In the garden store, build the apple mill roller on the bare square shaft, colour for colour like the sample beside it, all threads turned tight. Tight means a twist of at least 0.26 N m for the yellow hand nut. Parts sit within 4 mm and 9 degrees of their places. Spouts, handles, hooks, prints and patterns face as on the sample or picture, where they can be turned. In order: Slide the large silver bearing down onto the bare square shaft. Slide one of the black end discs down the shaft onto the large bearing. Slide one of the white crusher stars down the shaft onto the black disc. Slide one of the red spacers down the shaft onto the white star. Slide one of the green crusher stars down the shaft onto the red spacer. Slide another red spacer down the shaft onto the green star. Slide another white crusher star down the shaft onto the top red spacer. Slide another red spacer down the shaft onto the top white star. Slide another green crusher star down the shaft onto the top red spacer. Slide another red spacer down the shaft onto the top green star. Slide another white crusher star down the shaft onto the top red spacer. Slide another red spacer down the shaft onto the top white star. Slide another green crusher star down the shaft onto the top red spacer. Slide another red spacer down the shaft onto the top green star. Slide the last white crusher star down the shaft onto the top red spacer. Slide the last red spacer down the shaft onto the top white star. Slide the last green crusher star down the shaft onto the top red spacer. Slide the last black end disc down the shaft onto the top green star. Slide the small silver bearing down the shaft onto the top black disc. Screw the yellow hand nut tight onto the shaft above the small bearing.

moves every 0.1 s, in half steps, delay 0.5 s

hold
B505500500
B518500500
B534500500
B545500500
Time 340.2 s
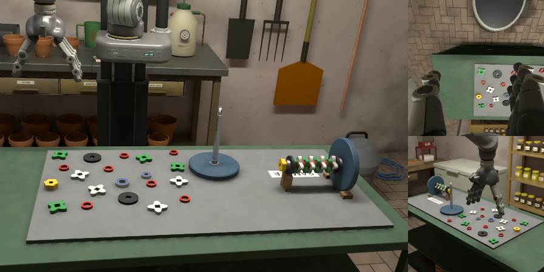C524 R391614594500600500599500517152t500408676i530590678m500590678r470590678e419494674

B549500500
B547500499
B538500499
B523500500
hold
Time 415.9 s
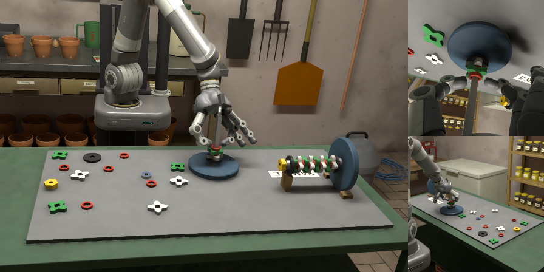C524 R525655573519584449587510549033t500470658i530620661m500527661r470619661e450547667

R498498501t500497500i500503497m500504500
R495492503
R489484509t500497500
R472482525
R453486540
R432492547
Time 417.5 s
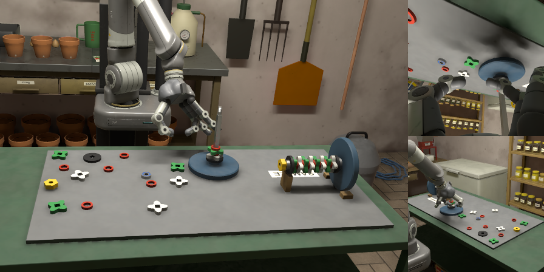C524 R490654580516586452590508544040t500467658i530622659m500530660r470622659e430545684

R412514443523530500500
R412512443523530498500
R410512443523528498500e540526412
R410514443521528498500
R416514446520528495500
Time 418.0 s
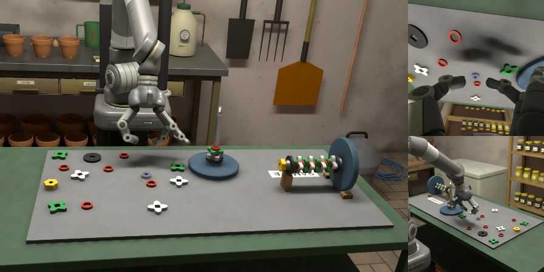C524 R467657568502595468598505521040t500467658i530622659m500530660r470622659e437545673

R420512452516522496500
R434512460511514497500
R455508475
R473504484500502500500
R488500492
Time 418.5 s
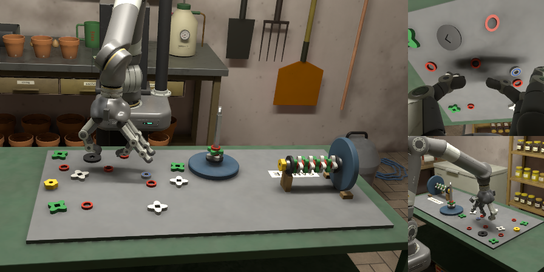C524 R440661552498600492600501491040t500467658i530622659m500530660r470622659e448553644

hold
hold
hold
R500510500
R502522501
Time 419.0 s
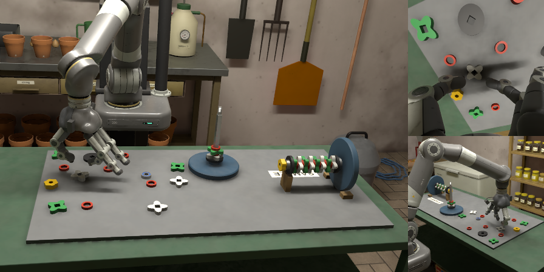C524 R426663544501600500598499482040t500467658i530622659m500530660r470622659e447558633

R501538502
R501546502
R500540500
R500526500t500506500i500503498m500496500
R500512500t500507500m500495500
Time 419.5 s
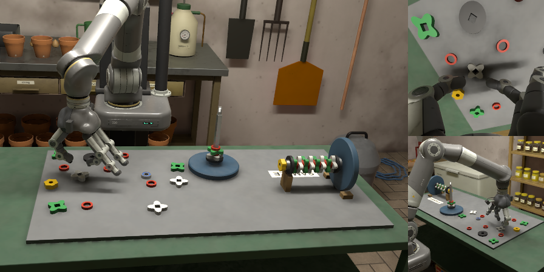C524 R426664543500600500598500482040t500467658i530622659m500530660r470622659e447558633

Rm500495500
Rm500495500
R500500500t500498500m500499500
Rt500500499i500497503m500496498r500501499
Rt500502498i500493506m500493497r500497503
